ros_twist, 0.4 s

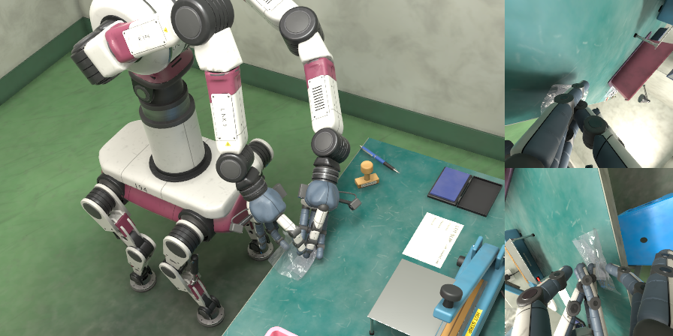R 630 -296 48, 57 -7 -82, -78 24 -57, 50, tips 0 -35 145, 23 99 132, 0 33 147, -23 102 129. L 672 -276 48, 22 -82 -53, 57 -33 75, 0, tips 0 -21 143, 23 -9 155, 0 -35 158, -23 -9 156. Camera 1226 -1113 1268, -46 56 -69, 83 54 -12

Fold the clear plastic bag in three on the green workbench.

right_twist: {linear: {x: 0.000, y: 0.000, z: 0.000}, angular: {x: 0.00, y: 0.00, z: 0.00}}
right_gripper: {position: 0.050}
right_thumb: {thumb_x: 0.000, thumb_y: 0.000, thumb_z: 0.000}
right_index: {index_x: 0.000, index_y: 0.000, index_z: 0.000}
right_middle: {middle_x: 0.000, middle_y: 0.000, middle_z: 0.000}
right_ring: {ring_x: 0.000, ring_y: 0.000, ring_z: 0.000}
left_twist: {linear: {x: 0.004, y: -0.001, z: 0.012}, angular: {x: 0.00, y: 0.00, z: 0.00}}
left_gripper: {position: 0.000}
left_thumb: {thumb_x: 0.000, thumb_y: 0.003, thumb_z: 0.001}
left_index: {index_x: 0.000, index_y: 0.000, index_z: 0.000}
left_middle: {middle_x: 0.000, middle_y: 0.000, middle_z: 0.000}
left_ring: {ring_x: 0.000, ring_y: 0.000, ring_z: 0.000}
